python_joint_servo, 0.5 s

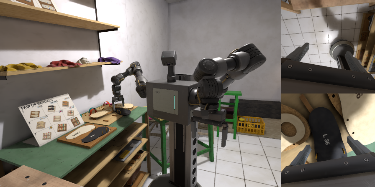R joints 53 138 -81 123 -66 10 -9, 28 -647 54, -9 -3 -100, -100 3 9, 110. L joints -25 137 29 105 -72 38 134, 456 438 221, 0 0 -100, 0 -100 0, 110. Torso joints 643. Base. Camera 1104 695 568, -71 -67 -22, -68 73 -5
right.servo_j([0.921, 2.410, -1.415, 2.147, -1.144, 0.182, -0.155])
right.gripper.move(0.110)
left.servo_j([-0.435, 2.393, 0.503, 1.837, -1.253, 0.671, 2.339])
left.gripper.move(0.110)
torso.move(0.643)
base.move(0.000, 0.000, 0.000)

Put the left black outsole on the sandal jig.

right.servo_j([0.883, 2.447, -1.337, 2.147, -1.172, 0.249, -0.161])
left.servo_j([-0.435, 2.393, 0.502, 1.837, -1.253, 0.671, 2.338])
